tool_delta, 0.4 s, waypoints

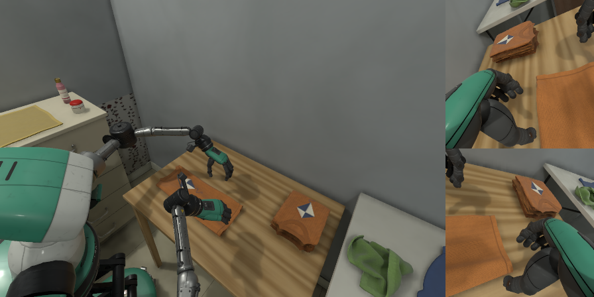R -14 697 463, 5 98 19, 98 -9 19, 60, tips 15 9 124, 21 84 125, 4 84 125, -13 86 122, -28 87 109. L 1 693 664, 3 98 -20, -94 10 32, 61, tips 15 -9 124, 21 -84 126, 4 -85 126, -13 -85 122, -27 -87 109. Base. Camera 812, 2 63 78, 100 -3 0

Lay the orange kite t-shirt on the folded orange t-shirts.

R613410550490495555499t500500500i500500500m500500500r500500500l500500500 L495553531491505554499t500500500i500500500m500501500r500500500l500500500 B500500500
